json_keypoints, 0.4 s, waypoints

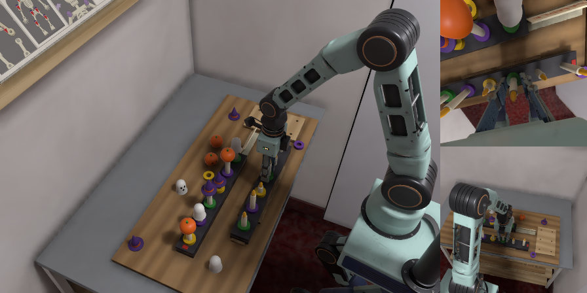R 397 -22 78, 0 0 -100, 13 -99 0, 34. Base. Camera 90 715 1035, 38 -57 -73, -84 -54 -1
{"arm": {"points": [397.0, -21.8, 197.7, 393.2, 5.3, 77.8, 400.0, -48.6, 77.7]}, "base": [0.0, 0.0, 0.000]}

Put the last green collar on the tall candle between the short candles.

{"arm": {"points": [396.1, -21.6, 189.7, 392.3, 12.6, 69.6, 401.2, -56.2, 69.8]}, "base": [-0.5, -0.2, 0.000]}
